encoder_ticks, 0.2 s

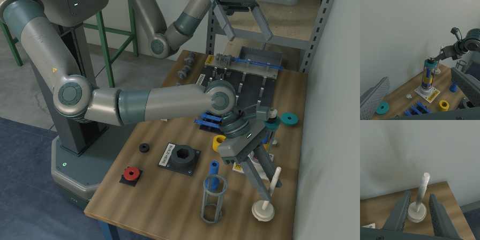R joints 64 25 -52 64 -152 68 43, 919 -300 128, 67 -15 -73, -21 -98 0, 38. L joints 36 -14 7 119 28 -97 167, 703 52 302, 71 -61 -35, -57 -79 23, 128. Torso joints 737. Camera 939 -780 787, -35 61 -71, 87 50 1
2773,2330,1451,2775,324,2819,2540,38,2454,1890,2128,3405,2370,944,3944,128,737

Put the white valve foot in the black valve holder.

2773,2328,1450,2769,323,2812,2539,38,2453,1890,2128,3405,2370,945,3944,128,738
